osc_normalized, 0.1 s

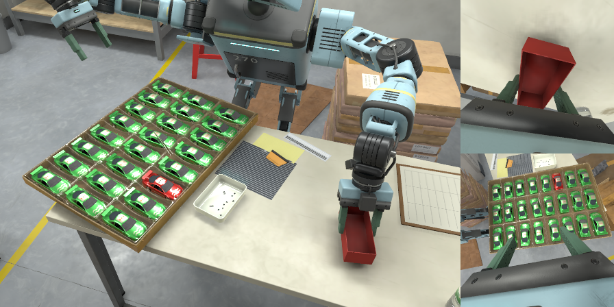R 510 -394 276, 16 55 -82, 98 -19 6, 89. L 736 413 54, 34 7 -94, -20 98 0, 63. Camera 1334 292 819, -68 -23 -69, -31 95 0

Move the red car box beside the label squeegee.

[0.042, 0.044, -0.035, -0.008, 0.007, 0.006, 0.11, -0.025, -0.056, 0.031, -0.002, -0.005, -0.093, -0.11]
